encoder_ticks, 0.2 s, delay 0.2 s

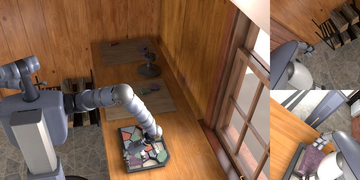R joints 43 146 -129 107 -36 64 1, -140 -476 885, 0 0 -100, 0 100 0, 66, tips 15 5 124, 24 86 125, 6 87 125, -10 42 56, -22 42 51. L joints 94 33 -100 136 53 -97 112, 412 83 945, 0 0 -100, -99 -15 0, 85, tips 15 3 125, 24 -97 125, 6 -97 126, -10 -40 66, -21 -39 59. Torso joints 665. Base. Camera -1027 -313 2143, 75 -14 -64, -18 -98 0
2539,3704,586,3263,1637,2775,2061,66,15,5,124,24,86,125,6,87,125,-10,42,56,-22,42,51,3119,2418,914,3596,2651,947,3324,85,15,3,125,24,-97,125,6,-97,126,-10,-40,66,-21,-39,59,665,0,0,2048

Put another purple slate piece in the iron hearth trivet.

2546,3663,562,3232,1669,2779,2023,51,16,20,124,24,79,125,6,80,125,-11,42,56,-22,42,51,3120,2417,915,3596,2652,946,3324,85,15,3,125,24,-97,125,6,-97,126,-10,-40,66,-21,-39,59,665,0,0,2048
